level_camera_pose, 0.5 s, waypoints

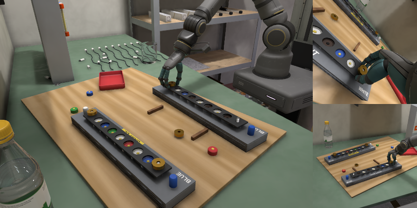R 48 345 799, 1 100 1, -84 1 -54, 33, tips 13 16 105, 18 61 105, 3 63 105. Base. Camera 411, -1 47 88, 100 3 0
R512586450501600501416501446033t500500500i500500500m500500500 B500500500

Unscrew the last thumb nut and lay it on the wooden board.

R512585450500600500401500511033
